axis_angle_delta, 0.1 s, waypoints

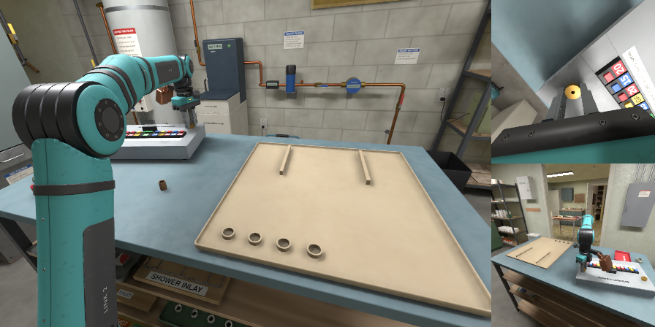R 733 482 967, 0 0 -100, -99 -11 0, 27. Base. Camera 191 -280 1268, 66 57 -49, 63 -78 -6

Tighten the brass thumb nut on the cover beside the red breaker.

position: 0.0 -0.1 0.0; rotation: 0.00 0.00 -1.00 33.4; gripper: 0.0
base: 0.0 0.1 0.0
